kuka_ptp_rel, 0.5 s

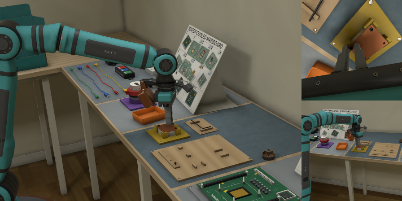R joints -41 9 100 0 71 -165, 572 437 36, 0 0 -100, 43 -90 0, 13. Camera 1596 -920 763, -59 73 -35, 79 60 -8

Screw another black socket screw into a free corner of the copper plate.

PTP_REL {A1 -0.09, A2 0.03, A3 0.02, A4 0.02, A5 0.08, A6 40.52}
GRIP(0.3)
